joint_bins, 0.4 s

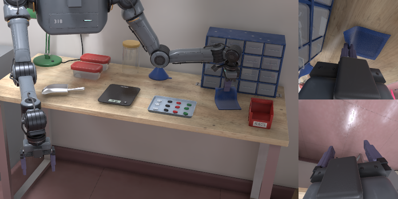R joints 33 -1 -2 57 -5 -90 7, 613 -214 777, 0 0 -100, 0 -100 0, 94. L joints 5 27 65 78 -18 -107 27, 198 751 844, -20 5 -98, 96 -21 -20, 6. Torso joints 438. Base. Camera 2020 -244 1749, -86 27 -44, 28 96 5

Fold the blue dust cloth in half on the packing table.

128 128 128 128 128 128 128 255 130 137 99 121 134 121 145 20 128 128 128 128
